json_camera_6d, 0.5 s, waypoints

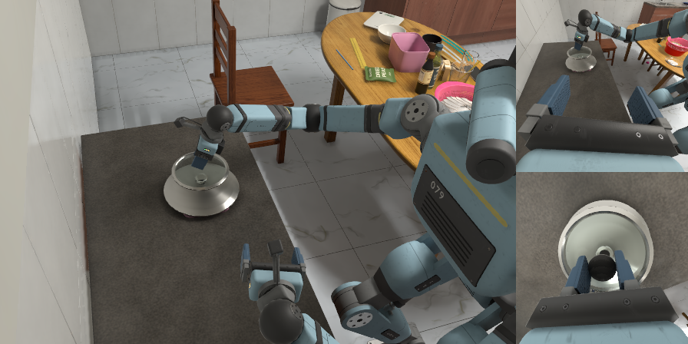R -180 -39 1499, -41 66 63, 5 -67 74, 40. L 26 172 992, -8 -51 86, 98 9 15, 94. Camera 1141, 4 -73 -68
{"right": {"position": [-0.180, -0.039, 1.499], "rotation": [-0.912, -0.333, -0.239, 0.054, -0.675, 0.736], "gripper": 0.040}, "left": {"position": [0.026, 0.172, 0.992], "rotation": [0.155, -0.856, -0.494, 0.985, 0.093, 0.148], "gripper": 0.094}}

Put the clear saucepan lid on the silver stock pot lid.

{"right": {"position": [-0.181, -0.025, 1.512], "rotation": [-0.912, -0.333, -0.240, 0.053, -0.675, 0.736], "gripper": 0.030}, "left": {"position": [0.026, 0.172, 0.992], "rotation": [0.155, -0.856, -0.494, 0.985, 0.093, 0.148], "gripper": 0.094}}
